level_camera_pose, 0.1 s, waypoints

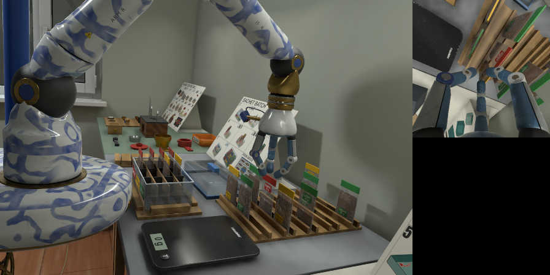R 175 220 710, 0 100 1, 93 0 36, 22, tips 0 -19 147, 16 10 146, -16 9 147. Base. Camera 367, 2 21 98, 100 -9 0
R544555427500600501593500536022t500500500i500500500m500500500 B500500500

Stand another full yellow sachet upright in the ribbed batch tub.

R552556423501600501593499536021i500500501
